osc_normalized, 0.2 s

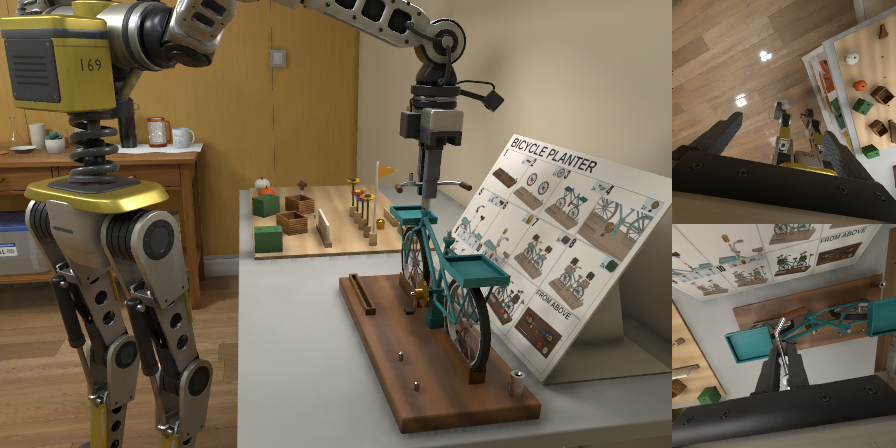R 16 -697 215, -2 1 -100, -78 -62 1, 12. L 354 197 382, 0 0 -100, 0 -100 0, 110. Base. Camera -736 -938 404, 84 44 -30, 47 -88 1

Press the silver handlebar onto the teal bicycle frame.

[0.000, 0.001, -0.034, 0.000, 0.000, 0.000, 1.00, 0.000, 0.000, 0.000, 0.000, 0.000, 0.000, -1.00, 0.000, 0.000, 0.000]
